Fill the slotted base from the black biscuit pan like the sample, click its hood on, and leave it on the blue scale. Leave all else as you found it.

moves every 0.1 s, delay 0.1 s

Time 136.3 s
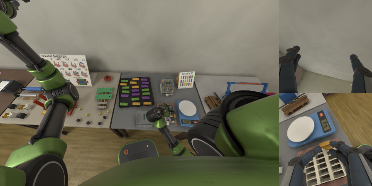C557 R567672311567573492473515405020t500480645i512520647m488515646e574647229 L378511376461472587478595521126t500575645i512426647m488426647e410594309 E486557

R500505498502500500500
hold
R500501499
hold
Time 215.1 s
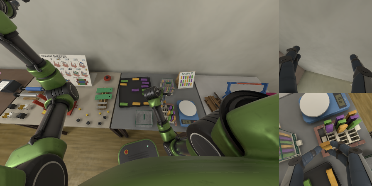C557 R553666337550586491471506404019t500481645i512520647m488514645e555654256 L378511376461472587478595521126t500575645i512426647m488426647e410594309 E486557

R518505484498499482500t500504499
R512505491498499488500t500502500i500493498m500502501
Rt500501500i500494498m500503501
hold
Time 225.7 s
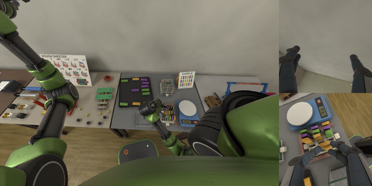C557 R550666314557581490473508404019t500481645i512520647m488514645e566652243 L378511376461472587478595521126t500575645i512426647m488426647e410594309 E486557

R513504490499500489500t500501500i500494498m500503501
R507503495
Rt500503499
hold
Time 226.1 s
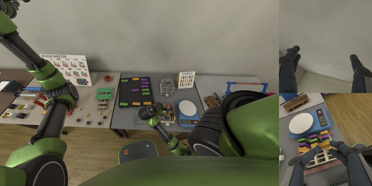C557 R555667311567574490474510404021t500480646i512520647m488516646e571651240 L378511376461472587478595521126t500575645i512426647m488426647e410594309 E486557

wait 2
R500501499
R500503499
R501505499
R501506499
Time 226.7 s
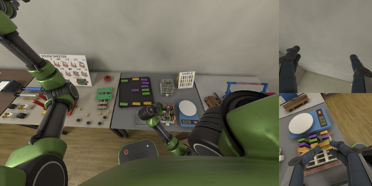C557 R555667311567574489474510404021t500480646i512520647m488516646e571651240 L378511376461472587478595521126t500575645i512426647m488426647e410594309 E486557

R501506499
R500506499501500500500
R500506498502500500500
R500506497503500500500
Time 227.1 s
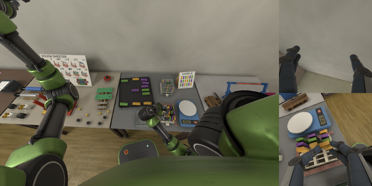C557 R555670311567573490474510404021t500480646i512520647m488516646e572651239 L378511376461472587478595521126t500575645i512426647m488426647e410594309 E486557

R501506497503500500500
R501506497503500500500
R501506497504500500500
R500506497504500500500
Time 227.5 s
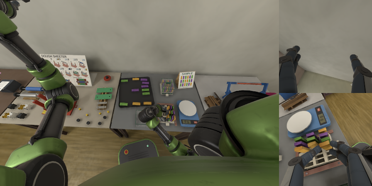C557 R555671310567574492474513404021t500480646i512520647m488516646e573650238 L378511376461472587478595521126t500575645i512426647m488426647e410594309 E486557

R500506497
R500506497502500500500
hold
hold
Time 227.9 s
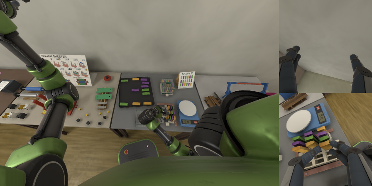C557 R555674309567574495474516405021t500480646i512520647m488516646e575650238 L378511376461472587478595521126t500575645i512426647m488426647e410594309 E486557

hold
hold
Rt500502499i500497499
Rt500501500i500499500
Rt500498500i500502500m500502500
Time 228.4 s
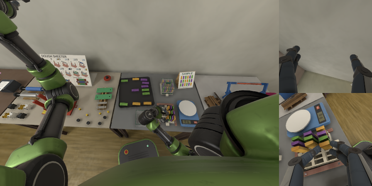C557 R555674309567574495474517405021t500480645i512520647m488516646e576649237 L378511376461472587478595521126t500575645i512426647m488426647e410594309 E486557

Rt500497500i500503500m500503500
Rt500496500i500504500m500504500
Ri500503500m500504500
Ri500501500m500504501
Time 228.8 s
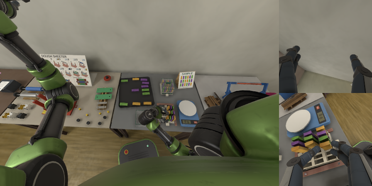C557 R555674309567574495474517405028t500476646i512523647m488519646e576649237 L378511376461472587478595521126t500575645i512426647m488426647e410594309 E486557

hold
R499498499
R495495499m500501500
R493489500501499503500m500501500
R495484502501499509500
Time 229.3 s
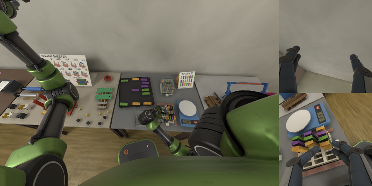C557 R554674309567574495474517405031t500475646i512524647m488523646e575650238 L378511376461472587478595521126t500575645i512426647m488426647e410594309 E486557

R496482506502498517500
R495483512502497525500
R491486519503496531500
R486490526503496535500
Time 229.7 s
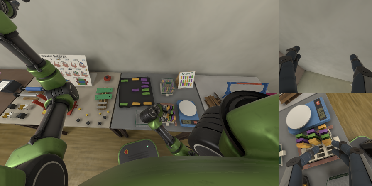C557 R552668312551586498474513404031t500475646i512524647m488523646e573649235 L378511376461472587478595521126t500575645i512426647m488426647e410594309 E486557

R482494533504496537500
R479498538504496538500
R477502542504496538500
R476505543504496538500
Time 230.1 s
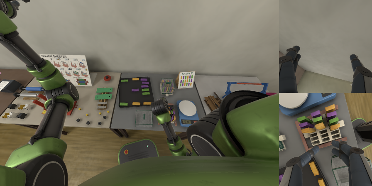C557 R546667321517599501474506404031t500475646i512524647m488523646e565650234 L378511376461472587478595521126t500575645i512426647m488426647e410594310 E486557

R476508543505495538500
R477511542505495539500
R479514539504496538500
R482517534504496538500
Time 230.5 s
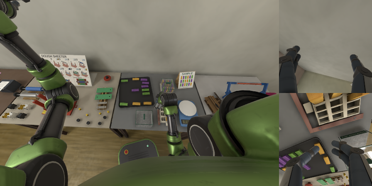C557 R536669336473596505478499402031t500475646i512524647m488523646e556652238 L378511376461472587478595521126t500575645i512426647m488426647e410594309 E486557

R486517527503496535500
R490517519503497530500
R493515513503498524500
R496513507502499517500
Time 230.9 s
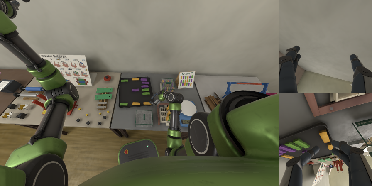C557 R530675347435576506484494401031t500475646i512524647m488523646e552653243 L378511376461472587478595521126t500575645i512426647m488426647e410594309 E486557

R498510503501499511500
hold
hold
hold
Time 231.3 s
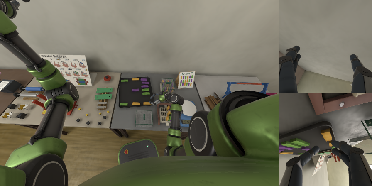C557 R529678348426567506486493401031t500475646i512524647m488523646e551653244 L378511376461472587478595521126t500575645i512426647m488426647e410594309 E486557

hold
R498501499501500500500
R495502499
R492505498501501501500
R491508498
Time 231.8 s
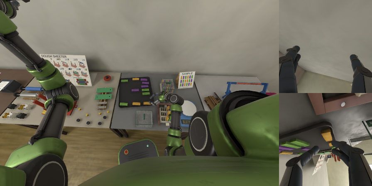C557 R528678348426567506486494401031t500475646i512524647m488523646e551653243 L378511376461472587478595521126t500575645i512426647m488426647e410594309 E486557

R492512498
R493513499
R496512499
R498510500
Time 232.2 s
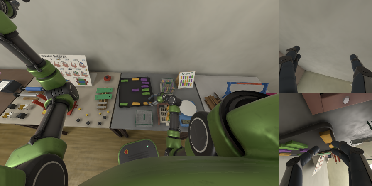C557 R525682348425566507486494401031t500475646i512524647m488523646e552653241 L378511376461472587478595521126t500575645i512426647m488426647e410594309 E486557

R500506502
R500503504
R500501507
R500500509i500500499
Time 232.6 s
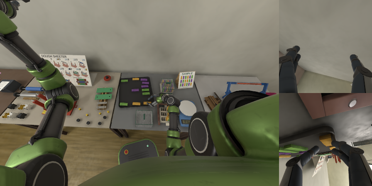C557 R525684349425566507486494401031t500475646i512524647m488523646e552653242 L378511376461472587478595521126t500575645i512426647m488426647e410594309 E486557

R500500510
R500499509
R501496505
R502492501
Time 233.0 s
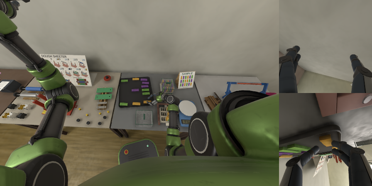C557 R524685352425566507486494401031t500475646i512524646m488523646e552653245 L378511376461472587478595521126t500575645i512426647m488426647e410594309 E486557

R506488499497498499500
R509486498494496499500
R511488499491493499500i500500501
R512491500490492499500
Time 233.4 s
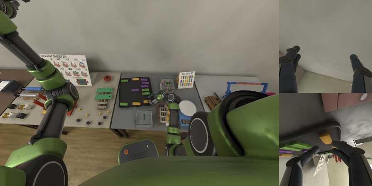C557 R526681352425567504487491401031t500475646i512524646m488523646e553654248 L378511376461472587478595521126t500575645i512426647m488426647e410594309 E486557

R509495501490492500500
R506497500492494500500
hold
R501499499
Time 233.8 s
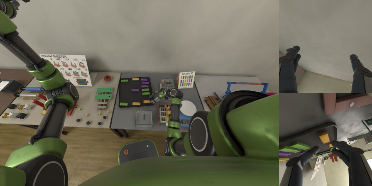C557 R527683350426566490495480402031t500475646i512524647m488523646e552658255 L376514375461472588478595521126t500575645i512426647m488426647e408598308 E486557

hold
hold
hold
hold
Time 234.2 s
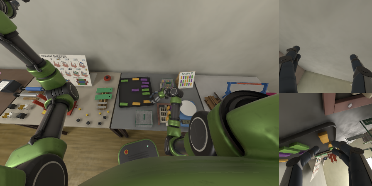C557 R529679352426566488497479402031t500475646i512524647m488523646e554654258 L378511376461472587478595521126t500575645i512426647m488426647e410594309 E486557

R500500499500501500500
R500501499500502499500
R500503498499505499500
R500506498499507499500
R500511498500508500500
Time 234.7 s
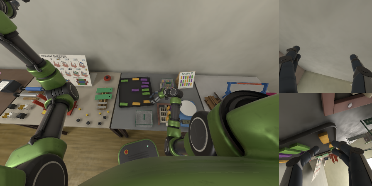C557 R527684350426567491493478403031t500475646i512524647m488523646e551658255 L376514375461472588478595521126t500575645i512426647m488426647e408598308 E486557

R500515498500506500500
R500516498500504500500
R500515498t500505500i500495500m500496500
R500511499t500506500i500494500m500495500
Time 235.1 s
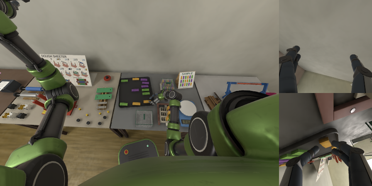C557 R529685352426567495487478403031t500475646i512524647m488523646e553654253 L378511376461472587478595521126t500575645i512426647m488426647e410594309 E486557

R500507499t500506500i500494500
Rt500502499i500498499m500499500
Rt500504498i500495498m500498499
Rt500506497i500492497m500496498
Rt500506498
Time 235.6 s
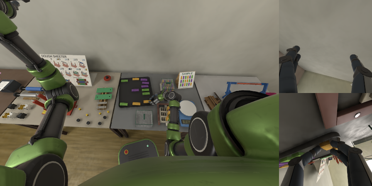C557 R529687352426567496486478403022t500480645i512521647m488519646e553654253 L378511376461472587478595521126t500575645i512426647m488426647e410594309 E486557

hold
Ri500492498
R500499499m500499500
R500494499
R500488498500500496500
